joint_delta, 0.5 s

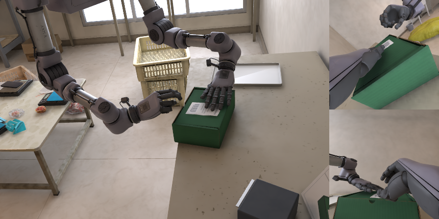R joints -6 3 90 117 -51 -79, 459 -37 921, 39 87 -31, 59 2 81, 27, tips 15 26 124, 22 68 126, 5 68 125, -11 40 66, -27 38 59. L joints 19 0 77 52 -78 -75, 534 109 835, 10 -28 -95, -31 90 -30, 30, tips 56 -104 74, 30 -143 97, 5 -154 101, -20 -144 98, -44 -122 85. Torso joints 532. Base. Camera 1122 -739 1512, -60 58 -54, 75 65 -13

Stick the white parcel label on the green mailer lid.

R497536590364487655518t500489500i501511500m500510500r500500500l500500500 L502493526465475548486t501500501i499508508m500520518r502514513l500501500 T499
